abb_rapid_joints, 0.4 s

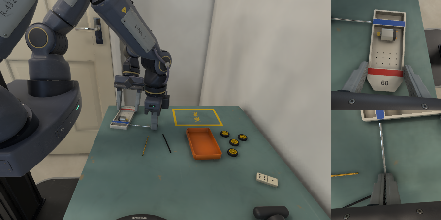R joints -26 52 -6 96 -21 42 49, 463 -38 15, -1 -1 -100, 18 98 -1, 2. L joints -3 38 -2 121 24 27 60, 361 73 20, -9 -49 -87, -98 18 0, 60. Torso joints 485. Camera 452 -576 390, 7 86 -50, 100 -6 4
T_ROB_R: MoveAbsJ [-25.6,51.8,-6.2,96.1,-21.0,42.2,48.7], vmax, fine, tool0;
T_ROB_R: g_MoveTo 1.8;
T_ROB_L: MoveAbsJ [-3.3,38.4,-1.7,121.2,24.0,27.3,60.1], vmax, fine, tool0;
T_ROB_L: g_MoveTo 59.8;
Set_torso [485.2];

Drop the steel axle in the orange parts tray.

T_ROB_R: MoveAbsJ [-25.7,50.2,-5.9,95.1,-20.6,44.6,48.0], vmax, fine, tool0;
T_ROB_R: g_MoveTo 0.3;
T_ROB_L: MoveAbsJ [-3.1,38.6,-1.6,121.1,24.0,27.3,60.0], vmax, fine, tool0;
T_ROB_L: g_MoveTo 49.8;
